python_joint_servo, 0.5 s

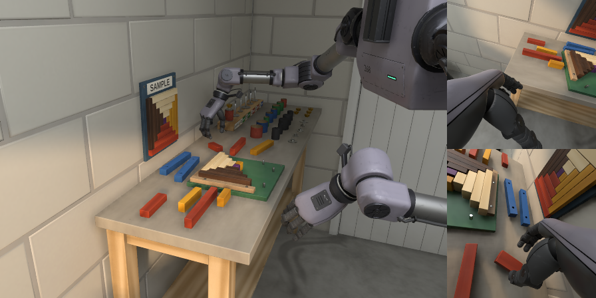R joints 4 57 82 75 -70 -43, 430 -584 914, -15 -10 -98, 82 54 -18, 47, tips 15 16 124, 23 78 125, 5 78 125, -11 40 66, -27 37 59. L joints -34 12 135 -145 70 -153, 236 68 930, -19 -63 -75, -96 -5 28, 96, tips 15 12 123, 26 -105 124, 5 -106 125, -16 -106 122, -40 -102 103. Torso joints 760. Base. Camera 508 829 1387, -7 -93 -36, -100 7 2
right.servo_j([0.076, 1.002, 1.431, 1.307, -1.220, -0.752])
right.gripper.move(0.047)
right.move_thumb(0.015, 0.016, 0.124)
right.move_index(0.023, 0.078, 0.125)
right.move_middle(0.005, 0.078, 0.125)
right.move_ring(-0.011, 0.040, 0.066)
right.move_little(-0.027, 0.037, 0.059)
left.servo_j([-0.598, 0.201, 2.353, -2.523, 1.213, -2.669])
left.gripper.move(0.096)
left.move_thumb(0.015, 0.012, 0.123)
left.move_index(0.026, -0.105, 0.124)
left.move_middle(0.005, -0.106, 0.125)
left.move_ring(-0.016, -0.106, 0.122)
left.move_little(-0.040, -0.102, 0.103)
torso.move(0.760)
base.move(0.000, 0.000, 0.000)

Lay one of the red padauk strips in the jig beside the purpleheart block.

right.servo_j([0.088, 0.958, 1.383, 1.276, -1.210, -0.792])
right.move_index(0.024, 0.078, 0.125)
right.move_ring(-0.011, 0.040, 0.065)
